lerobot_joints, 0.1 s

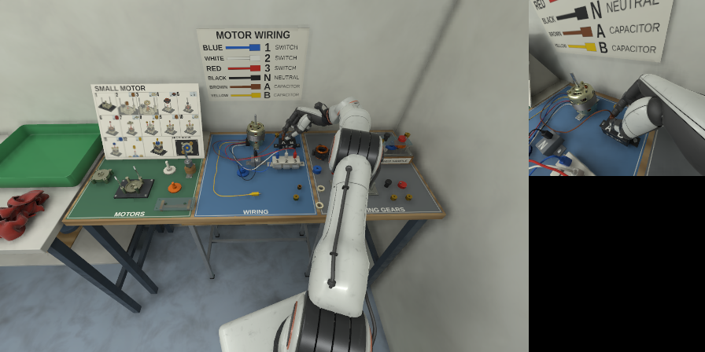R joints 36 64 50 41 72 -66, 803 -264 54, 9 65 -76, 99 -10 4, 0, tips 19 54 176, 24 80 178, 9 64 89, -14 61 80, -31 60 72. Torso joints 500. Base. Camera 16 127 717, 64 -24 -73, -35 -94 0
{"j1.pos": 36.5, "j2.pos": 63.8, "j3.pos": 49.6, "j4.pos": 40.9, "j5.pos": 72.2, "j6.pos": -66.2, "grip.pos": 0, "thumb_x.pos": 19.0, "thumb_y.pos": 54.3, "thumb_z.pos": 175.7, "index_x.pos": 24.2, "index_y.pos": 80.0, "index_z.pos": 177.6, "middle_x.pos": 8.9, "middle_y.pos": 64.3, "middle_z.pos": 89.3, "ring_x.pos": -14.2, "ring_y.pos": 61.2, "ring_z.pos": 79.7, "little_x.pos": -30.9, "little_y.pos": 59.6, "little_z.pos": 72.4, "t1.pos": 500.4, "forward.pos": 0.0, "left.pos": 0.0, "turn_left.pos": 0.0}

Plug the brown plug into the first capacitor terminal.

{"j1.pos": 36.2, "j2.pos": 64.4, "j3.pos": 50.2, "j4.pos": 41.6, "j5.pos": 71.3, "j6.pos": -66.8, "grip.pos": 0, "thumb_x.pos": 23.5, "thumb_y.pos": 88.0, "thumb_z.pos": 161.2, "index_x.pos": 29.0, "index_y.pos": 46.2, "index_z.pos": 161.6, "middle_x.pos": 8.8, "middle_y.pos": 64.3, "middle_z.pos": 89.4, "ring_x.pos": -14.4, "ring_y.pos": 61.5, "ring_z.pos": 79.2, "little_x.pos": -30.3, "little_y.pos": 59.5, "little_z.pos": 73.2, "t1.pos": 500.0, "forward.pos": 0.0, "left.pos": 0.1, "turn_left.pos": 0.0}
